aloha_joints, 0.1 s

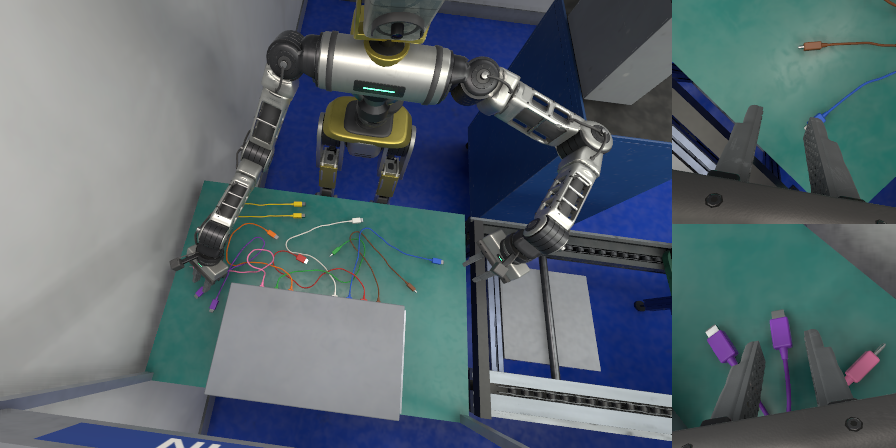R joints 24 18 3 80 0 -74 27, 563 -416 45, 48 -31 -82, -54 -84 0, 33. L joints 60 73 -59 106 91 -77 -25, 444 314 191, 19 -28 -94, -82 -57 0, 34. Torso joints 455. Base. Camera 667 -42 971, -35 -1 -94, -14 99 4
[1.046, 1.268, -1.022, 1.848, 1.588, -1.338, -0.442, 0.31, 0.412, 0.322, 0.044, 1.403, 0.007, -1.288, 0.479, 0.30, 0.455, 0.000, 0.000, 0.000]

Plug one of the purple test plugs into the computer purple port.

[1.047, 1.268, -1.022, 1.848, 1.588, -1.338, -0.442, 0.31, 0.489, 0.316, 0.038, 1.275, 0.018, -1.298, 0.470, 0.30, 0.455, 0.000, 0.000, 0.000]
